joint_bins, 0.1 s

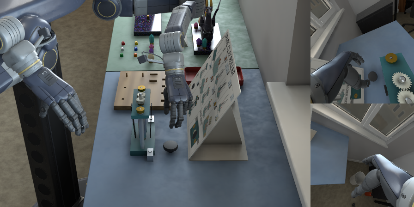R joints 93 93 -40 90 95 -103 1, 362 -471 386, 0 0 -100, 100 0 0, 96, tips 15 -12 123, 21 106 124, 4 106 125, -13 107 122, -28 104 102. L joints 26 87 -92 101 73 -54 37, 443 -50 137, -12 -9 -99, -69 72 2, 60, tips 15 -9 124, 24 -85 125, 6 -84 125, -10 -40 66, -22 -39 60. Torso joints 545. Base. Camera 1014 -1256 1100, -38 73 -56, 90 44 -3

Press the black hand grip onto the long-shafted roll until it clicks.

128 129 128 127 128 128 128 255 128 128 128 128 128 128 128 128 128 128 128 128 128 128 128 129 122 123 120 139 136 100 159 128 128 128 128 128 128 128 128 128 128 128 128 128 128 128 127 128 128 128
